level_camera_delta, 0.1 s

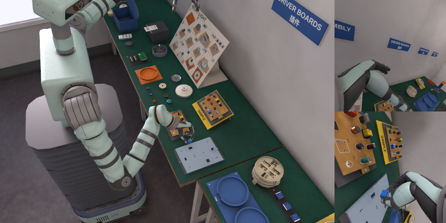R 87 997 679, 30 85 -43, 87 -5 49, 6, tips 13 25 105, 13 52 106, 5 37 55. L 69 561 1015, 19 44 -88, -98 -1 -21, 81, tips 13 10 103, 18 -89 104, 3 -89 105. Base. Camera 1056, -1 76 65, 100 1 0

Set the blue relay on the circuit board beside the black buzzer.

R484497521500465500494t501512497i501489496m500500499 L500500500 B500500500
